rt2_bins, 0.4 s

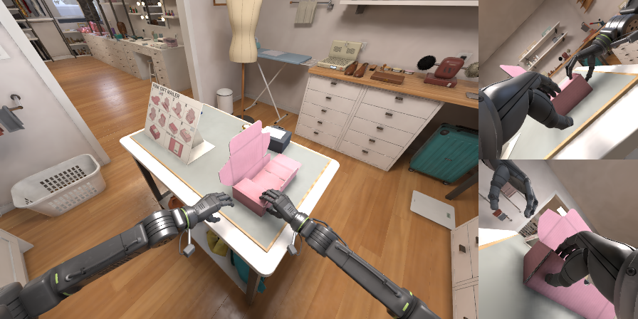R 486 -94 865, 60 53 -61, 45 41 80, 41, tips 12 12 104, 17 66 105, 3 65 105, -10 67 102, -23 68 92. L 437 50 893, 34 -43 -84, -53 65 -55, 52, tips 13 -7 105, 18 -72 106, 3 -72 106, -10 -72 102, -23 -74 91. Base. Head 0 43. Camera 134 0 1404, 74 0 -68, 0 -100 0

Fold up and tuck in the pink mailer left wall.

0 128 128 128 128 128 128 135 128 128 128 129 128 128 129 129 128 128 128 128 128 128 128 172 78 129 133 133 148 89 128 128 128 128 128 128 128 128 128 128 128 128 128 128 128 128 128 128 128 128
